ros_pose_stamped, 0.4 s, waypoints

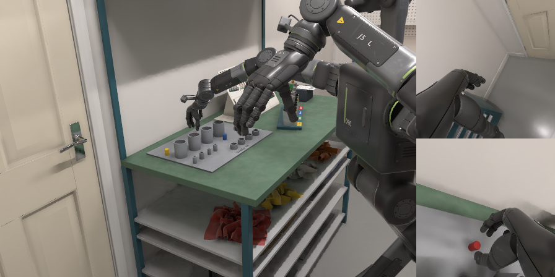R 493 -719 65, 0 0 -100, 41 -91 0, 38, tips 15 20 125, 24 73 126, 6 73 125, -10 40 66, -22 39 60. L 407 290 422, 0 0 -100, -97 -25 0, 96, tips 15 12 123, 21 -106 124, 4 -106 125, -13 -107 122, -28 -104 102. Base. Camera 583 973 668, -8 -93 -37, -99 11 -5
right_pose: {position: {x: 0.4932, y: -0.7190, z: 0.0650}, orientation: {x: 0.978, y: 0.211, z: 0.001, w: 0.002}}
right_gripper: {position: 0.0378}
right_thumb: {thumb_x: 0.0148, thumb_y: 0.0205, thumb_z: 0.1245}
right_index: {index_x: 0.0242, index_y: 0.0731, index_z: 0.1255}
right_middle: {middle_x: 0.0060, middle_y: 0.0734, middle_z: 0.1252}
right_ring: {ring_x: -0.0099, ring_y: 0.0400, ring_z: 0.0660}
right_little: {little_x: -0.0215, little_y: 0.0390, little_z: 0.0596}
left_pose: {position: {x: 0.4066, y: 0.2904, z: 0.4225}, orientation: {x: -0.790, y: 0.614, z: 0.000, w: 0.002}}
left_gripper: {position: 0.0960}
left_thumb: {thumb_x: 0.0151, thumb_y: 0.0120, thumb_z: 0.1231}
left_index: {index_x: 0.0211, index_y: -0.1057, index_z: 0.1242}
left_middle: {middle_x: 0.0040, middle_y: -0.1062, middle_z: 0.1253}
left_ring: {ring_x: -0.0125, ring_y: -0.1069, ring_z: 0.1215}
left_little: {little_x: -0.0281, little_y: -0.1044, little_z: 0.1022}
base: {forward: 0.0000, left: 0.0000, turn_left: 0.000}

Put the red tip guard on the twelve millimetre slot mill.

right_pose: {position: {x: 0.4926, y: -0.7189, z: 0.0275}, orientation: {x: 0.978, y: 0.210, z: 0.000, w: 0.000}}
right_gripper: {position: 0.0388}
right_thumb: {thumb_x: 0.0148, thumb_y: 0.0201, thumb_z: 0.1245}
right_middle: {middle_x: 0.0060, middle_y: 0.0737, middle_z: 0.1252}
right_ring: {ring_x: -0.0100, ring_y: 0.0400, ring_z: 0.0662}
right_little: {little_x: -0.0215, little_y: 0.0390, little_z: 0.0595}
left_pose: {position: {x: 0.4067, y: 0.2902, z: 0.4225}, orientation: {x: -0.790, y: 0.614, z: 0.000, w: 0.002}}
